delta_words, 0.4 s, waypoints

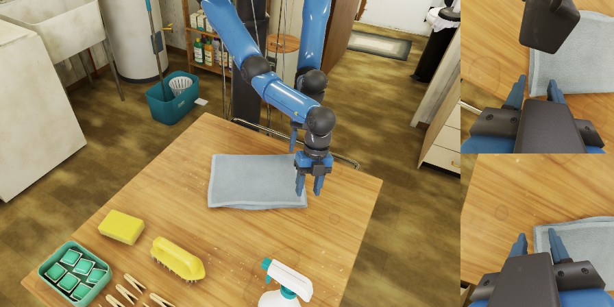R 226 739 590, -5 96 -28, -99 -7 -8, 44. L 229 737 763, -14 89 -43, -98 -8 16, 44. Camera 805, 0 70 71, 100 0 0

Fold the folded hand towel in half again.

R left 1 down 46 away 1 cw 1 L right 3 down 46 ccw 1 tipright 1
